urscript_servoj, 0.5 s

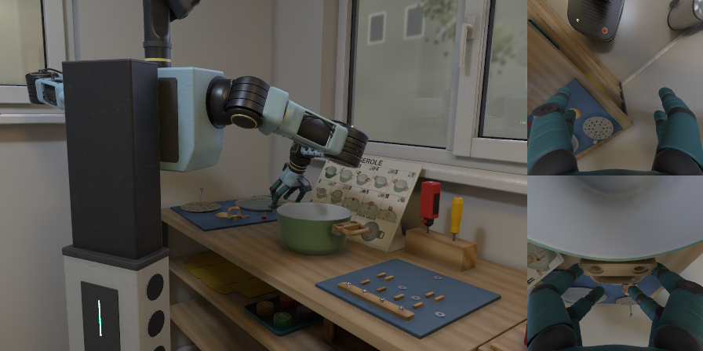R joints 58 46 -71 93 -102 59 70, 543 -131 121, 23 42 -88, -87 49 0, 86, tips 18 -48 130, 19 54 130, -19 26 130, -19 -24 130. L joints 135 80 -124 132 -78 93 158, 349 287 288, -1 0 -100, -30 95 0, 112, tips 19 66 131, 19 -66 131, -19 -66 131, -19 66 131. Torso joints 741. Base. Camera -799 -678 446, 89 42 -16, 42 -91 1
servoj([1.0110, 0.7994, -1.2349, 1.6149, -1.7874, 1.0336, 1.2215]) # right
rq_move(59) # right
set_thumb([0.018, -0.048, 0.130]) # right
set_index([0.019, 0.054, 0.130]) # right
set_middle([-0.019, 0.026, 0.130]) # right
set_ring([-0.019, -0.024, 0.130]) # right
servoj([2.3512, 1.3935, -2.1623, 2.3015, -1.3532, 1.6232, 2.7528]) # left
rq_move(0) # left
set_thumb([0.019, 0.066, 0.131]) # left
set_index([0.019, -0.066, 0.131]) # left
set_middle([-0.019, -0.066, 0.131]) # left
set_ring([-0.019, 0.066, 0.131]) # left
set_torso([0.741])
set_base([0.000, 0.000, 0.0000])

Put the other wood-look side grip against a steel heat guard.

servoj([1.0036, 0.7948, -1.2343, 1.6001, -1.7756, 1.0272, 1.1993]) # right
rq_move(91) # right
set_thumb([0.019, -0.040, 0.131]) # right
set_index([0.018, 0.041, 0.132]) # right
set_middle([-0.019, 0.041, 0.132]) # right
set_ring([-0.019, -0.038, 0.131]) # right
servoj([2.3505, 1.3923, -2.1626, 2.2997, -1.3532, 1.6225, 2.7518]) # left
set_base([0.000, 0.000, 0.0001])
